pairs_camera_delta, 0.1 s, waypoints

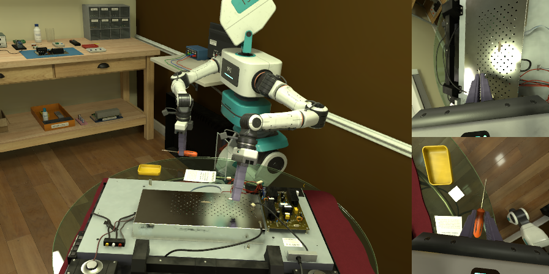R -113 69 1828, -5 91 42, 18 -40 90, 26. L 101 203 1296, -20 98 -3, -22 -1 98, 4. Base. Camera 888, 6 -91 -42

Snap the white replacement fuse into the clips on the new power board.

R: position x=+1 y=+22 z=+8 rotation rx=+0.0 ry=-0.3 rz=-0.1 grip=-26 | L: position x=+51 y=+12 z=-8 rotation rx=+5.2 ry=+4.1 rz=-3.4 grip=-4 | base forward=+0 left=+0 turn_left=+0.0
